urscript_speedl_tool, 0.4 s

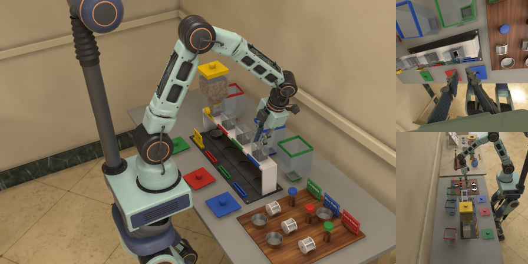R 151 940 1286, -28 94 22, 42 32 -85, 23. Base. Camera 1945, -4 57 82, 100 8 0

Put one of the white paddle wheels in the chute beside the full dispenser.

speedl(in_tool([-0.004, 0.199, 0.089, 0.23, 0.11, 0.00]), a=5)
rq_move(212)
set_base([0.000, 0.000, 0.000])
